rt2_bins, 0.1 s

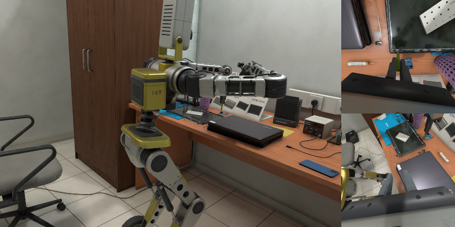R 379 -55 997, 0 71 -71, 100 0 0, 30. L 586 239 859, -1 2 -100, 3 100 2, 10. Base. Camera -632 -1185 1320, 48 83 -29, 87 -49 4

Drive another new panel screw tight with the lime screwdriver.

0 128 128 128 128 128 128 186 128 128 128 127 129 83 255 128 128 128
